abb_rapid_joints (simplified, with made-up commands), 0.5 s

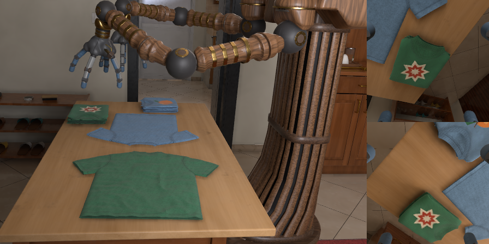R joints 47 92 -83 93 92 -97 -43, 733 -273 231, 0 0 -100, 0 100 0, 195, tips 0 -110 179, 109 0 179, 0 109 179, -109 0 179. L joints 19 75 -61 78 66 -99 -59, 838 27 233, 19 -17 -97, 32 94 -10, 195, tips 0 110 179, 110 0 179, 0 -110 179, -110 0 179. Torso joints 249. Base. Camera 661 1616 584, -13 -94 -33, -99 11 5
T_ROB_R: MoveAbsJ [46.8,91.6,-83.2,93.5,91.7,-96.5,-43.2], v10, fine, tool0;
T_ROB_R: g_MoveTo 195.4;
T_ROB_R: Set_thumb [0.0,-109.6,178.9];
T_ROB_R: Set_index [109.4,0.0,179.0];
T_ROB_R: Set_middle [0.0,109.4,179.0];
T_ROB_R: Set_ring [-109.4,0.0,179.0];
T_ROB_L: MoveAbsJ [19.4,75.3,-61.3,78.2,65.9,-99.0,-58.6], v10, fine, tool0;
T_ROB_L: g_MoveTo 195.4;
T_ROB_L: Set_thumb [0.0,109.8,178.8];
T_ROB_L: Set_index [109.7,0.0,178.8];
T_ROB_L: Set_middle [0.0,-109.7,178.8];
T_ROB_L: Set_ring [-109.8,0.0,178.8];
Set_torso [248.6];
Set_base [0.0,0.0,0.0];

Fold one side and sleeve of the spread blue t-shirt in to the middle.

T_ROB_R: MoveAbsJ [46.8,91.7,-83.2,93.4,91.8,-96.6,-43.2], v10, fine, tool0;
T_ROB_L: MoveAbsJ [23.6,81.0,-73.5,75.4,75.7,-96.6,-68.7], v150, fine, tool0;
Set_torso [247.5];
